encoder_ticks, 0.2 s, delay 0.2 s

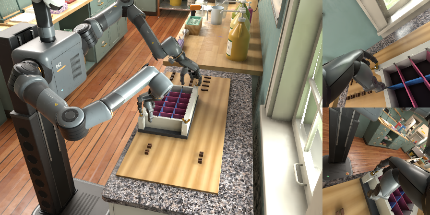R joints 67 40 -53 97 113 -88 -66, 475 10 113, -2 0 -100, -70 71 2, 41, tips 17 8 124, 27 88 125, 6 44 75, -13 40 67. L joints 102 93 -120 120 54 -47 82, 589 349 115, 1 1 -100, -96 -28 -1, 42, tips 17 -9 124, 27 -90 125, 6 -44 74, -13 -40 67. Torso joints 689. Base. Camera 879 -1019 874, -26 79 -55, 95 31 0
2807,2499,1444,3155,3332,1044,1301,41,17,8,124,27,88,125,6,44,75,-13,40,67,3207,3109,684,3414,2657,1511,2977,42,17,-9,124,27,-90,125,6,-44,74,-13,-40,67,689,0,0,2048

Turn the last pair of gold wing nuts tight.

2819,2480,1446,3096,3328,1027,1271,39,17,9,124,27,83,125,6,44,75,-13,40,66,3205,3135,686,3457,2635,1496,2990,38,17,-9,124,26,-81,125,6,-44,74,-13,-40,67,689,0,0,2048
